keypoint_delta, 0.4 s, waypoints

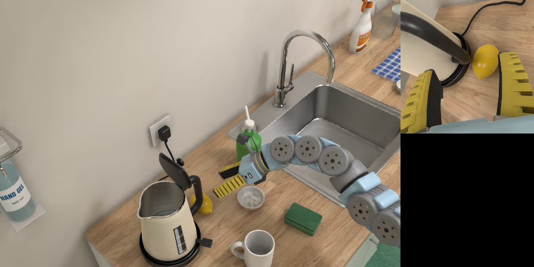R 5 931 751, -82 57 -1, 20 30 93, 75. Camera 1976, -4 69 72, 100 5 0

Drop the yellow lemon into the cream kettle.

R483530513534542478504504509
